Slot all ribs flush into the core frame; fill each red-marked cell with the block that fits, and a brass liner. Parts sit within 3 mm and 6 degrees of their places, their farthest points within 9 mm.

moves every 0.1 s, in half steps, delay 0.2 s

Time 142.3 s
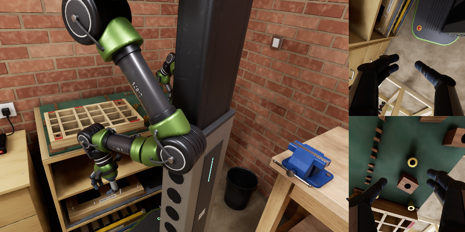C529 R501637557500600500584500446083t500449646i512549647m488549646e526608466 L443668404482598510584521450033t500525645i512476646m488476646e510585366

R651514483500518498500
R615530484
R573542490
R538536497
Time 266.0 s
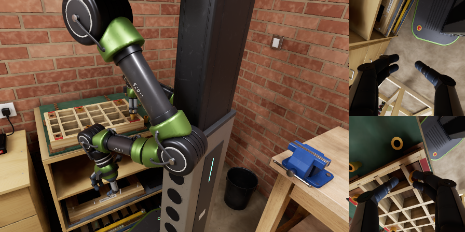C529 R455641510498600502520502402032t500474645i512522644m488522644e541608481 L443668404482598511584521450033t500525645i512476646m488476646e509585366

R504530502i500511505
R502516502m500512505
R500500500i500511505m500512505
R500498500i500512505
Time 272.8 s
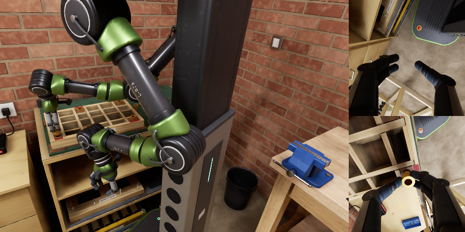C529 R380638459505600494537492407015t500484644i512514646m488518647e466588468 L443668404482598510584521450033t500525645i512476646m488476646e510585366

hold
R504498502
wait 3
R504498500
R506500500499500506500
R508502499497500510500
R508506499
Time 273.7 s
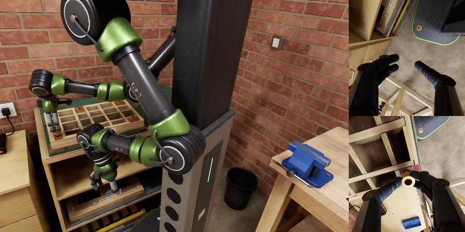C529 R380638459505600493536492407015t500484644i512514646m488518647e467589468 L443668404482598510584521450033t500525645i512476646m488476646e510585366

R506508501
R504510502t500528486i500476488m500471485
R502510502
R504512502
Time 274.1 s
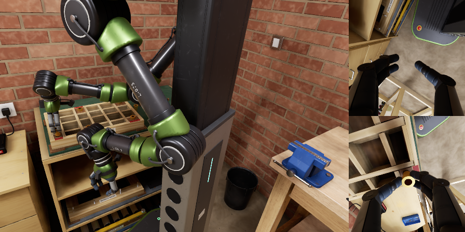C529 R380639459501600492537492407015t500484644i512514646m488518646e469591469 L443668404482598510584521450033t500525645i512476646m488476646e510585366

R504512502
R504514502
R504516502
R504516502
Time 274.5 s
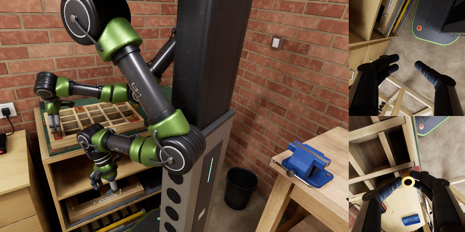C529 R380640459500600492537493407015t500484644i512514646m488517646e470591469 L443668404482598510584521450033t500525645i512476646m488476646e510585366

R504518502
R502498502
hold
hold
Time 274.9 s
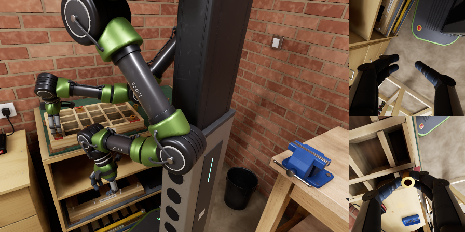C529 R380641459500600492537492407014t500484644i512514645m488517646e470591469 L443668404482598511584521450033t500525645i512476646m488476646e510585366

R502496500
hold
hold
R504500502
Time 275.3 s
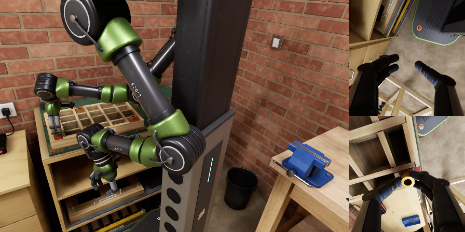C529 R380641459501600492537492407015t500484644i512514645m488517646e470591469 L443668404482598510584521450033t500525645i512476646m488476646e510585366

R506504501
R506510503
R506512503
R506516503
R506520501
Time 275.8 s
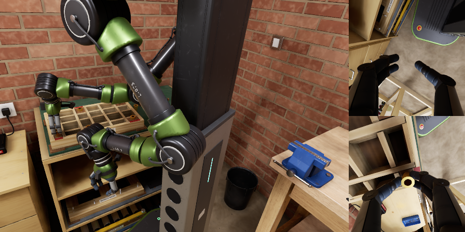C529 R381641459500600492537493407015t500484644i512514645m488517646e470591469 L443668404482598510584521450033t500525645i512476646m488476646e510585366

R506524501
R506528501
R504526502
hold
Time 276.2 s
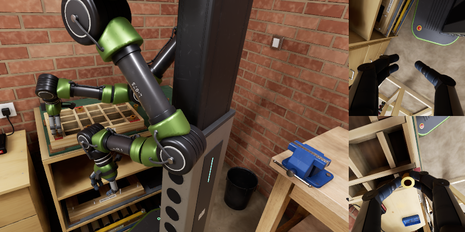C529 R381643459500600492537493407014t500484644i512513645m488517646e470592469 L443668404482598511584521450033t500525645i512476646m488476646e510585366

Ri500478490
hold
hold
Rt500515494i500489496m500484494
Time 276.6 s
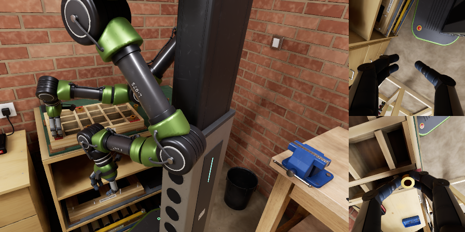C529 R381644459500600492537493407016t500483644i512514645m488518646e470592469 L443668404482598511584521450033t500525645i512476646m488476646e510585366

R506508503t500499500i500499500m500499500
R506492503t500498500i500501500m500501500
R504474504t500498500i500502500m500502500
R500464506504500500500t500497500i500503500m500503500
R497460510506500501500t500494500i500509500m500506500
R492472519512500503500t500493501i500509501m500507500
R488486525516500505500i500508501m500504500
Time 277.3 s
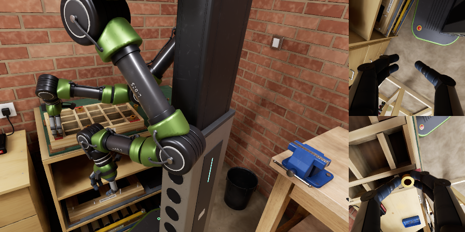C529 R381640460500600494537494407024t500479644i512518645m488522646e470591469 L443668404482598510584521450033t500525645i512476646m488476646e510585366

R488496525516500505500
R492504519512500503500
R497512510
R502520506
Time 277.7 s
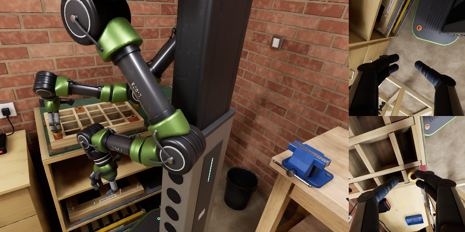C529 R379638463499600501537501407035t500474645i512525646m488526646e469591469 L443668404482598510584521450033t500525645i512476646m488476646e510585366

R504524504t500499500i500501500
R508532503m500500501
R508538505i500502501
R510542505i500503502m500502502
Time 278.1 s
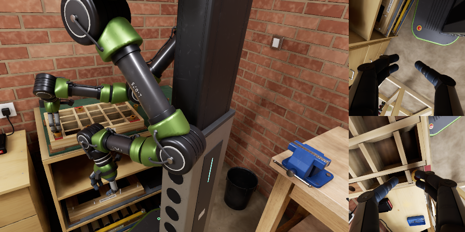C529 R378640464498600502537503407034t500473645i512524645m488525645e469591469 L443668404482598511584521450033t500525645i512476646m488476646e510585366

R509536507
Ri500504502
R509534507504500498500i500505503m500504503
R509530507m500505503
